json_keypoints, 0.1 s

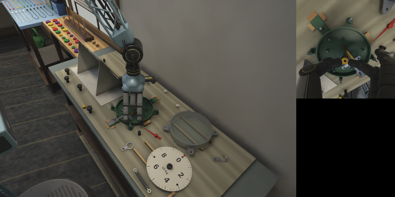R 632 -31 66, -5 -5 -100, -64 -76 7, 16, tips 0 -22 158, 30 95 176, 0 17 160, -30 103 174. Camera 268 -573 722, 46 56 -69, 78 -63 1
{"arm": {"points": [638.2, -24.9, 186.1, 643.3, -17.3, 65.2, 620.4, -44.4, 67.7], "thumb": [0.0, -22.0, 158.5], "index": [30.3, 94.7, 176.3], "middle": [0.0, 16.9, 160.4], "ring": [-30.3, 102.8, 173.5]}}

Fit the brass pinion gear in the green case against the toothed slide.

{"arm": {"points": [638.0, -24.7, 186.6, 638.5, -22.7, 66.2, 625.0, -38.7, 67.7], "thumb": [0.0, -13.7, 154.0], "index": [30.3, 94.8, 176.2], "middle": [0.0, 3.0, 153.1], "ring": [-30.3, 108.3, 170.3]}}
